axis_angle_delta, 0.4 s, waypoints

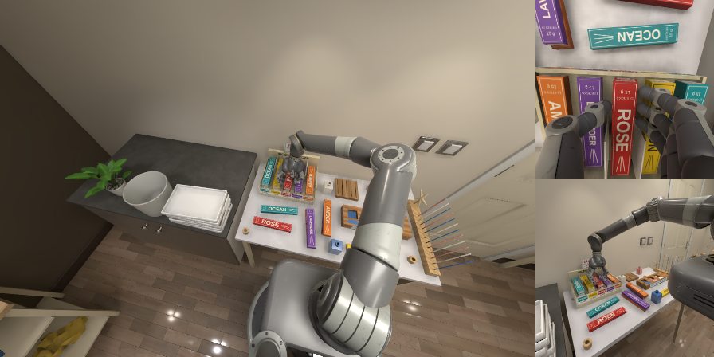R 640 194 126, -7 7 -99, -1 100 8, 43, tips 0 -34 176, 30 32 178, 0 32 178, -30 31 178. Base. Camera 13 173 950, 59 14 -79, 22 -97 0

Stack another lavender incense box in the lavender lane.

position: -0.1 -0.1 0.7; gripper: 4.3; thumb: 0.0 0.0 0.0; index: 0.0 0.1 0.0; middle: 0.0 0.1 0.0; ring: 0.0 0.1 0.0
base: 0.0 0.0 0.0
